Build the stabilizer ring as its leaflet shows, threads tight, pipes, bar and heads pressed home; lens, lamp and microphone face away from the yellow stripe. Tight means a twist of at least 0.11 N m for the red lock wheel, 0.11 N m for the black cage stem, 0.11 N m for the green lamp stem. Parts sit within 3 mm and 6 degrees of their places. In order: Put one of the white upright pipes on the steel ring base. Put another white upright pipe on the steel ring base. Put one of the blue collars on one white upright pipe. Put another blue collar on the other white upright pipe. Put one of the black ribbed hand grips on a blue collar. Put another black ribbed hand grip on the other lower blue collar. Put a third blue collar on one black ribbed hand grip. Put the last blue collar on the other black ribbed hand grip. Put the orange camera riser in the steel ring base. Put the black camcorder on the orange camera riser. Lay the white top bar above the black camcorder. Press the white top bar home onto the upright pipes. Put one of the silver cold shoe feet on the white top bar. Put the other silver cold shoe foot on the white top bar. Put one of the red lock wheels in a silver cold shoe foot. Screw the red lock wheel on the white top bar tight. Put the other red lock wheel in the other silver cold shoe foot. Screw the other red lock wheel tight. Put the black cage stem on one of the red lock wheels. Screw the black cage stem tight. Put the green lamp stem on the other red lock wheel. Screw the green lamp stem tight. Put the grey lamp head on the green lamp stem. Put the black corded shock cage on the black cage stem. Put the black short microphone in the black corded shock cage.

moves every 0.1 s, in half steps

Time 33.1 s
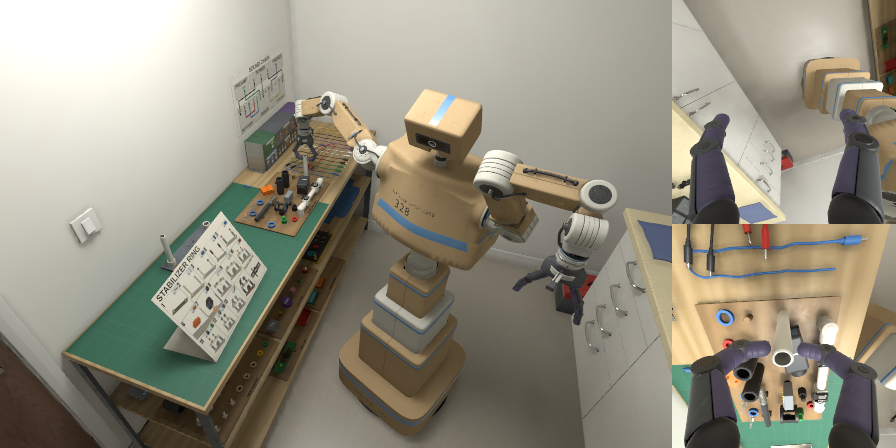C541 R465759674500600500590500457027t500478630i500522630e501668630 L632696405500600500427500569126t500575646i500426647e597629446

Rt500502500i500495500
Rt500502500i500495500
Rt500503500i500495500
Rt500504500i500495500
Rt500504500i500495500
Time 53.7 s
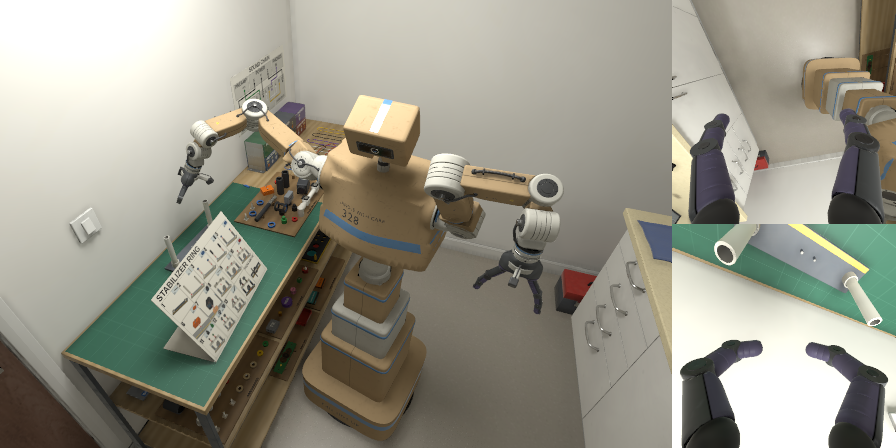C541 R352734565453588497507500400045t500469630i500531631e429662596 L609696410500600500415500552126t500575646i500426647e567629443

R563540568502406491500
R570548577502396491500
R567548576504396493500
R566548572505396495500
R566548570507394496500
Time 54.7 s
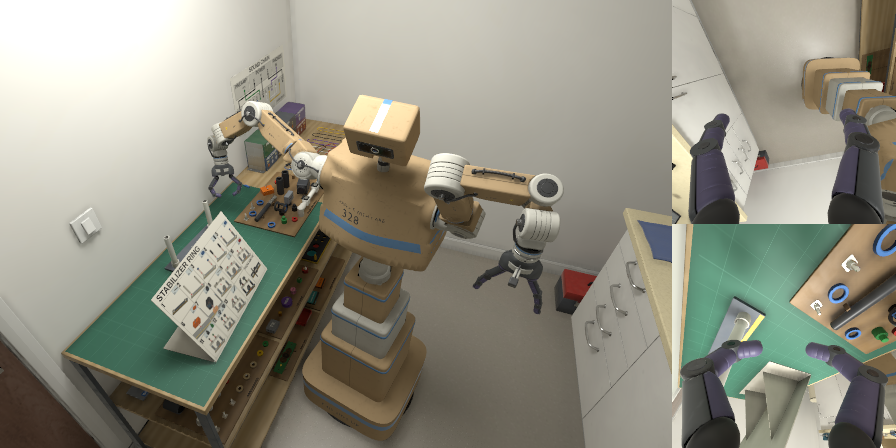C541 R384759598507594467597500523045t500469630i500531631e429663597 L609696410500600500415500552126t500575646i500426647e567629443

R569548565508396506500
R569548567508396506500
R569548567506396507500
R571550566506396509500
R566546563504402509500
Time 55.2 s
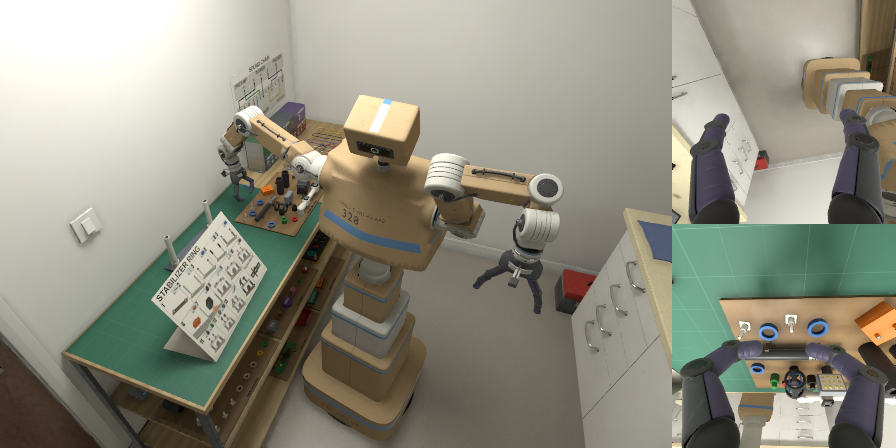C541 R404774618524597491532501595045t500469630i500531631e423667591 L609696410500600500415500552126t500575646i500426647e567629443

R561542559503410510500
R547536544500432508500
R529532523501460504500
R513524509501484502500
hold
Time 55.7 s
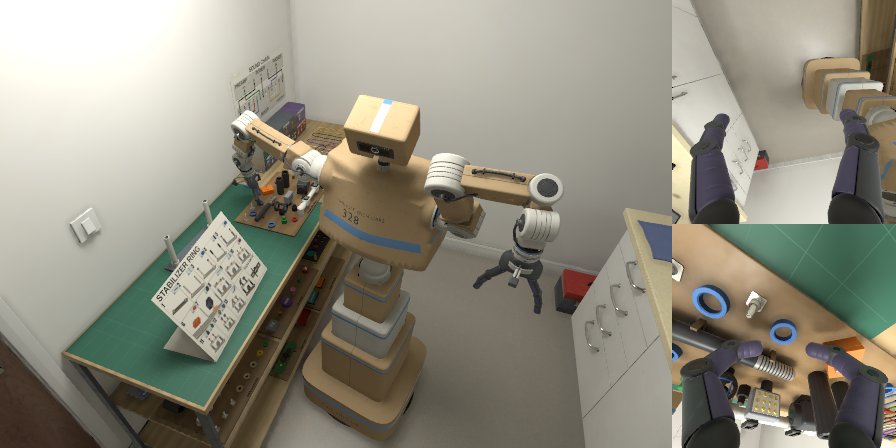C541 R413783627521598503482500598045t500469630i500531631e420672590 L609696410500600500415500552126t500575646i500426647e567629443

hold
R502498499
hold
hold
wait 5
R504510499
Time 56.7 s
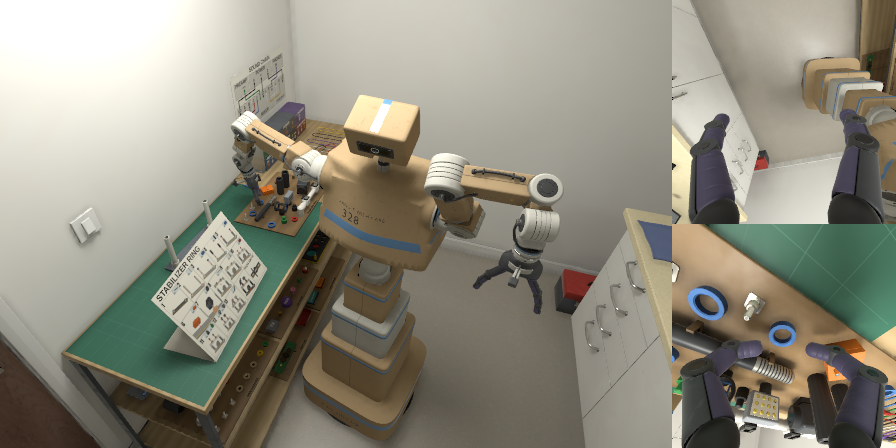C541 R413784627520598504482500598045t500469630i500531631e420672590 L609696410500600500415500552126t500575646i500426647e567629443

R503524497
R501526498
R502518499
R502508501
hold
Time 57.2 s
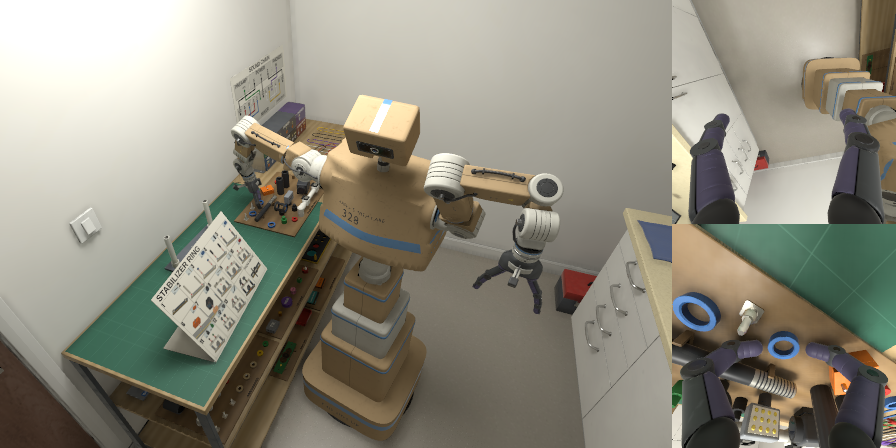C541 R413789627520598504482500598045t500469630i500531631e419677590 L609696410500600500415500552126t500575646i500426647e567629443

hold
Rt500507500i500495500
hold
Ri500495500
Rt500503500i500495500
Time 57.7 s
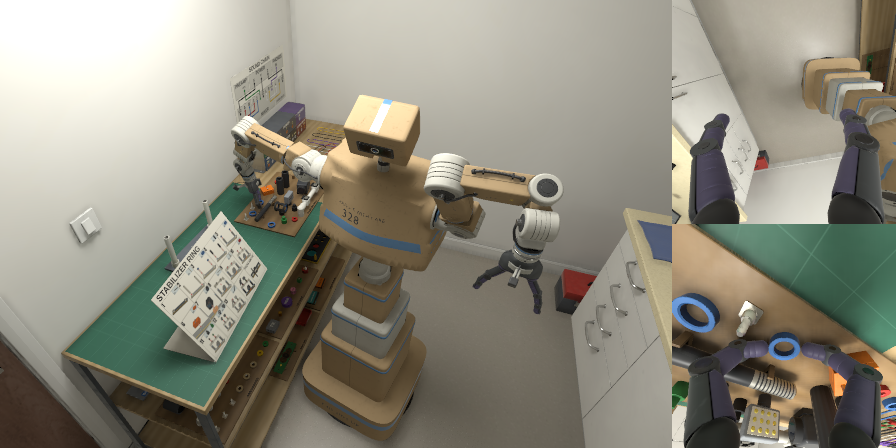C541 R413790627520598504482500598034t500476630i500526631e419677590 L609696410500600500415500552126t500575646i500426647e567629443

Ri500495500
Rt500502500i500495500
Rt500498500i500499500
Rt500500499i500497498
Rt500501498i500495497
Ri500496498
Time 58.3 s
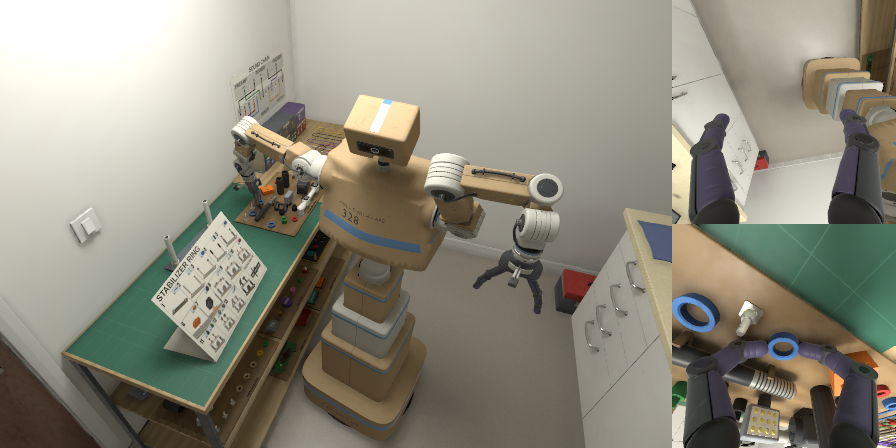C541 R413790627520598504482500598030t500476630i500522630e419677590 L609696410500600500415500552126t500575646i500426647e567629443

Rt500504499i500495499
hold
hold
R502478499
R499454498500504500500
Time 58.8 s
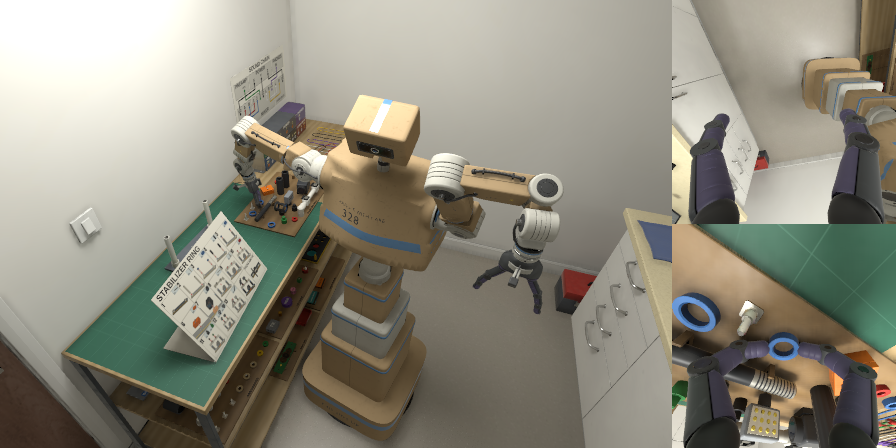C541 R413789627520598504482500598029t500477630i500522630e419676590 L609696410500600500415500552126t500575646i500426647e567629443

R491422488500516500500e516434498
R478400473500532500500
R463392452500554500500
R450402436498570499500
R442406428498580499500
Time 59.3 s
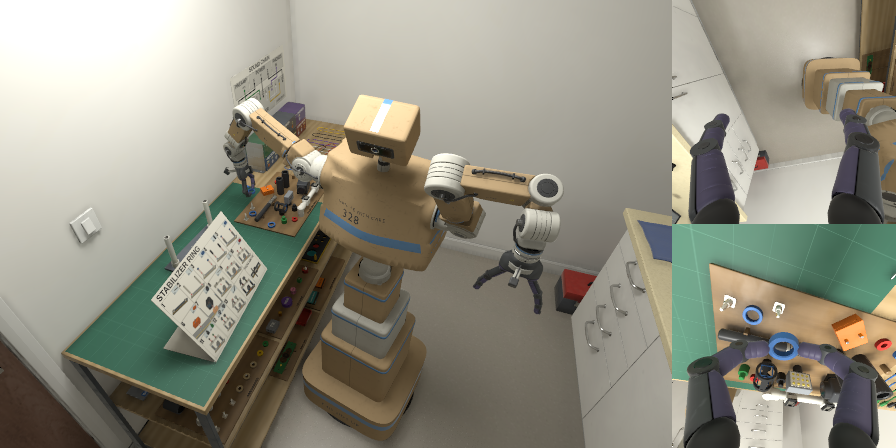C541 R405766618520598497517500599029t500477630i500522630e425657588 L609696410500600500415500552126t500575646i500426647e566629443

R440408429498582499500
R443408430498580499500
R442408428498580499500
R450416435500572500500
R459430445500562500500
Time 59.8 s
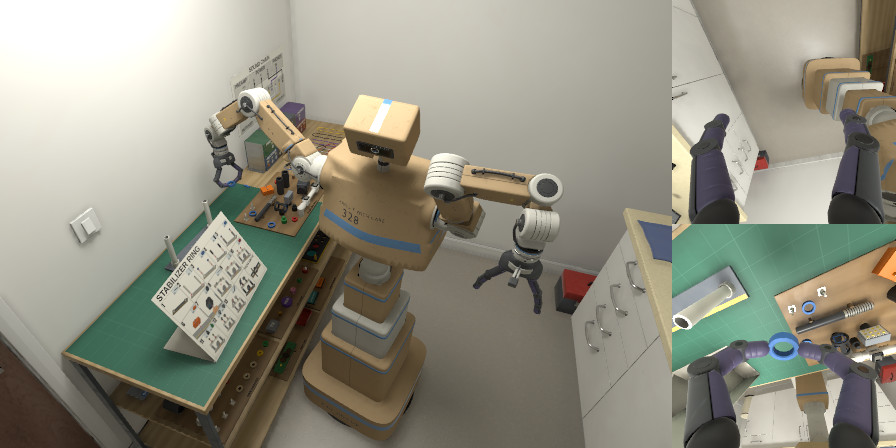C541 R390743599513598485577500564029t500477630i500522630e432645585 L609696410500600500415500552126t500575646i500426647e566629443

R471450460498544501500
R481466476498528499500
R491482490498514499500
hold
hold
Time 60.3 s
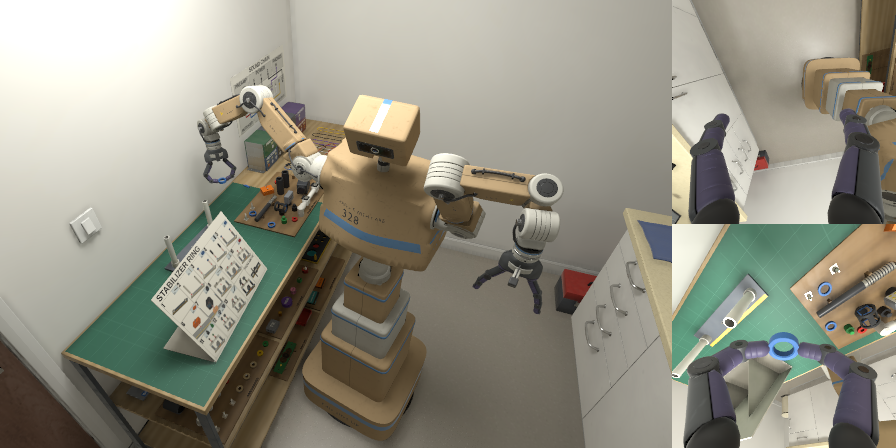C541 R385736593510598481590500544029t500477630i500522630e433643585 L609696410500600500415500552126t500575646i500426647e566629443

hold
B500499504
B500495518
B500490537
B500486551
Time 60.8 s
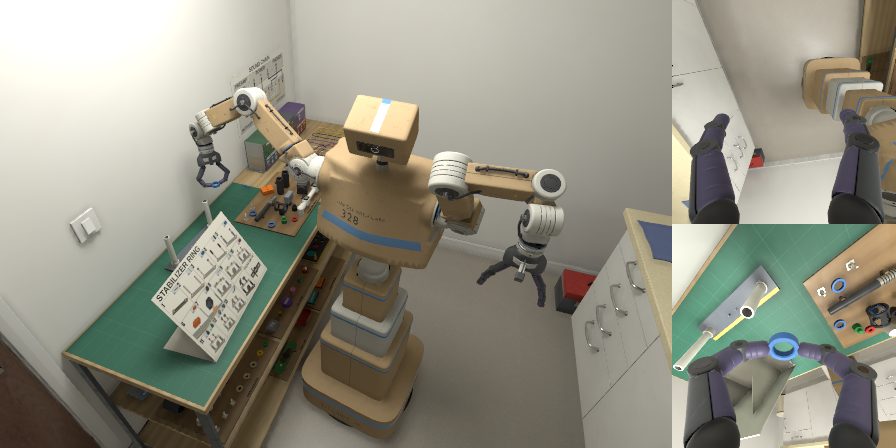C541 R378736583511598482586500551029t500477630i500522630e428643580 L614696416500600500411500546126t500575646i500426647e568629446

B499484557
B499486554
B500489541
B500494522
hold
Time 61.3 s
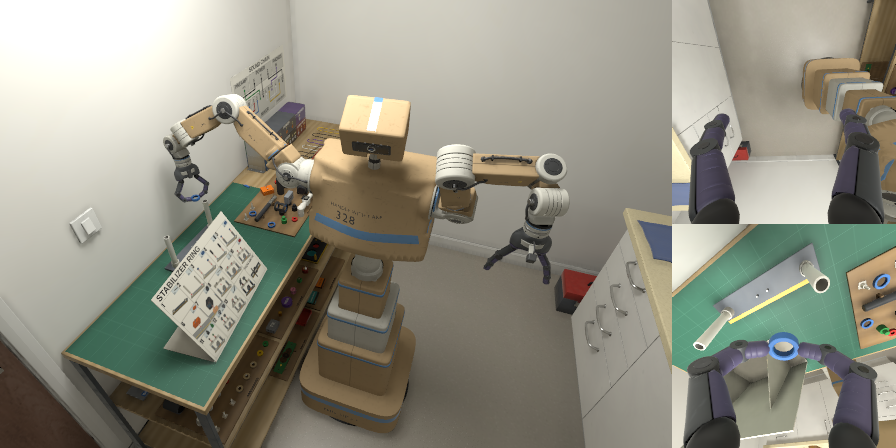C541 R365736563513598484578500562029t500477630i500522630e414643565 L622696430500600500406500534126t500575646i500426647e574629454

hold
hold
hold
hold
hold
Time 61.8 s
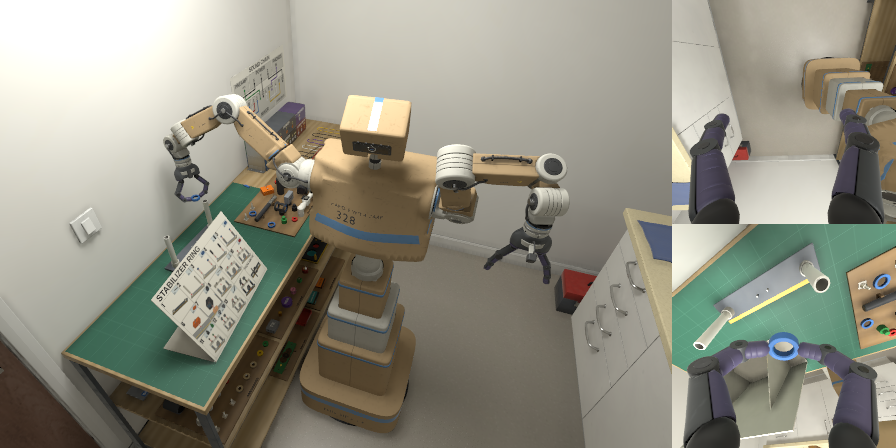C541 R365736563513598484578500562029t500477630i500522630e414643565 L622696430500600500406500534126t500575646i500426647e574629454

hold
hold
R497498488500512500500
R487502472500528500500
R474506447501554502500
R462510425501574502500
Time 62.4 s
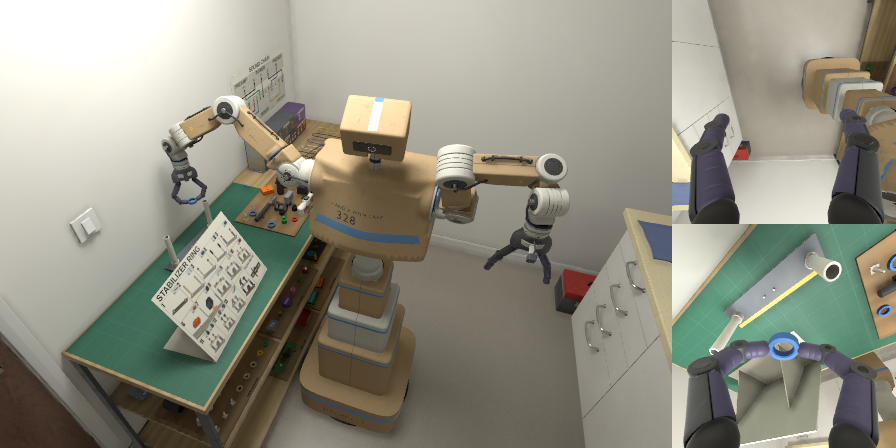C541 R362737557509598481589500545029t500477630i500522630e414644566 L622696430500600500406500534126t500575646i500426647e574629454

R456510412501586502500
R455512406501590502500
R455510406499590502500
R455510408499590502500
R460510419501580502500
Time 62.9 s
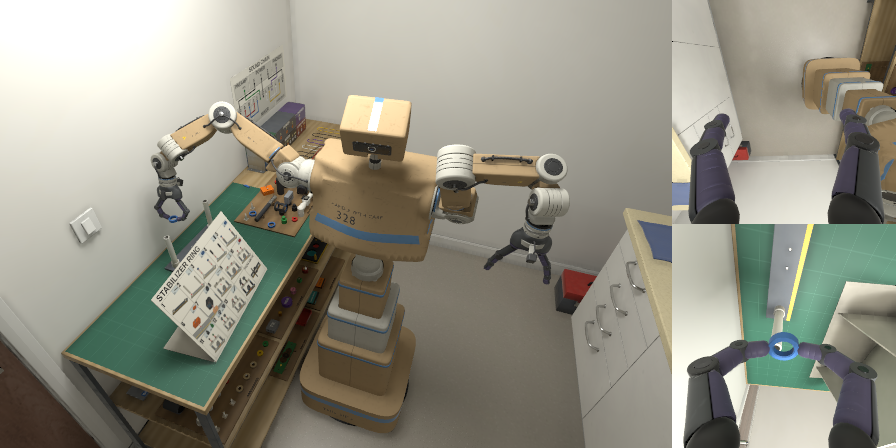C541 R349741533493598481595501469029t500477630i500522630e407651563 L622696430500600500406500534126t500575646i500426647e574629454

R469512436501564502500
R482516461501538502500
R494518485499518502500
hold
R504500501498500501500
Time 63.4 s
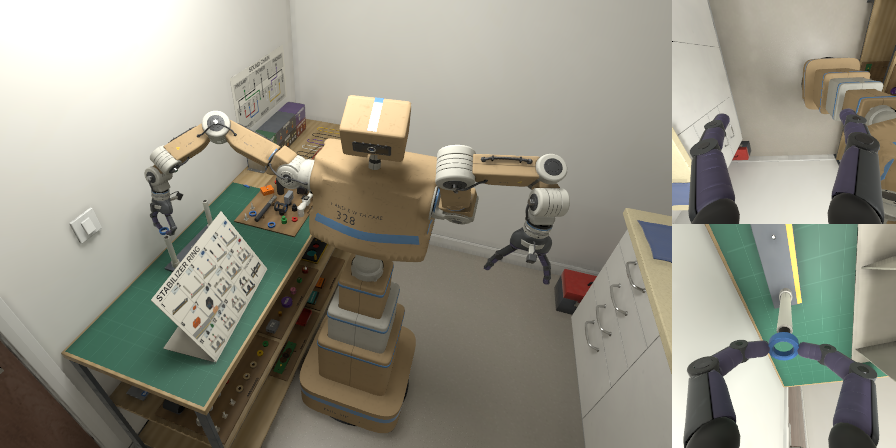C541 R344745524487598484581502441029t500477630i500522630e403657559 L622696430500600500406500534126t500575646i500426647e574629454

hold
hold
hold
hold
hold
R502508501
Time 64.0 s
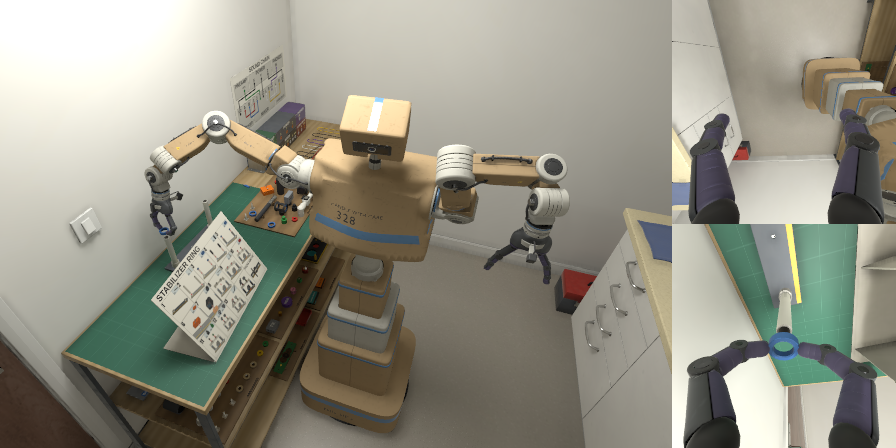C541 R345745524487598484581501441029t500477630i500522630e403657558 L622696430500600500406500534126t500575646i500426647e574629454

R502518501
R502524501
R502522501
R502518501
R502512501
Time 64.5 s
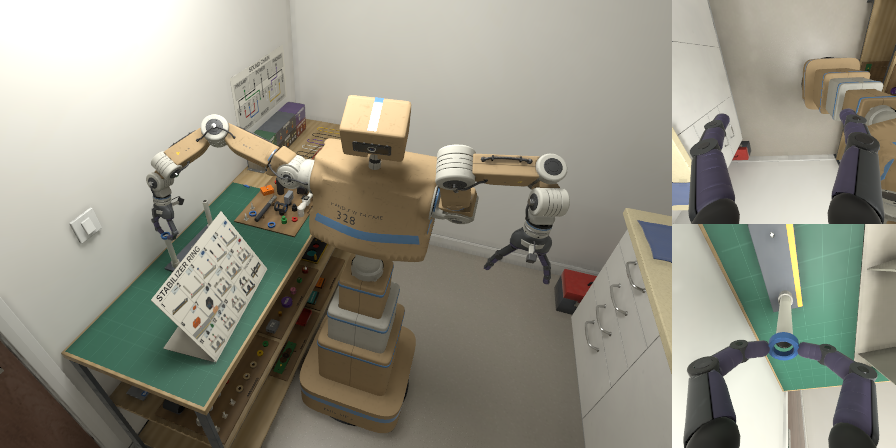C541 R344751524487598484581501441029t500477630i500522630e401660558 L622696430500600500406500534126t500575646i500426647e574629454

R504514501
R504520501499500502500
R502524501491500506500
R503526503485500512500
R503528503479500516500
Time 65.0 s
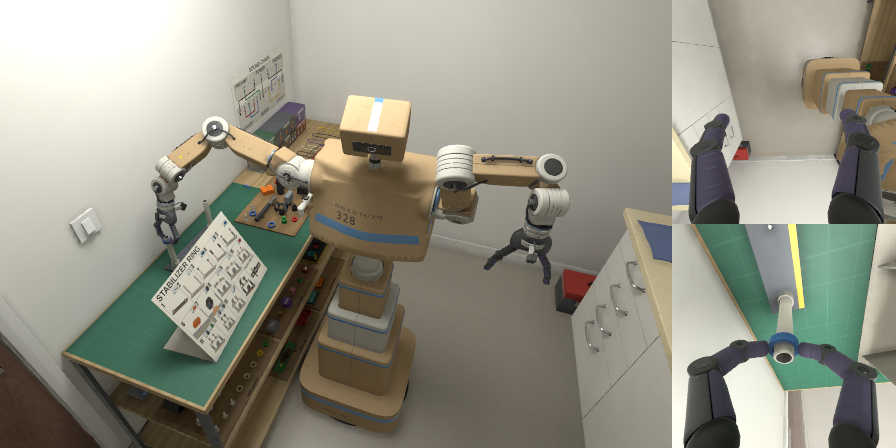C541 R344756524484597481581502441029t500477630i500522630e401664563 L622696430500600500406500534126t500575646i500426647e574629454

R502528501479500516500
R504530501479500514500
R504530501481500513500
R502536501486500510500
R502544501493500506500
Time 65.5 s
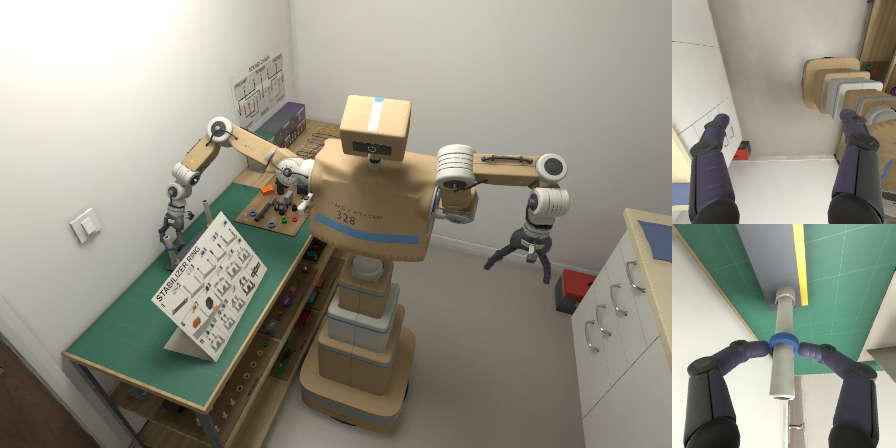C541 R344765524473589465581501441029t500477630i500522631e403668570 L622696430500600500406500534126t500575646i500426647e574629454

R502552501497500503500
R502556501
R502552501
R502548501
R502532501
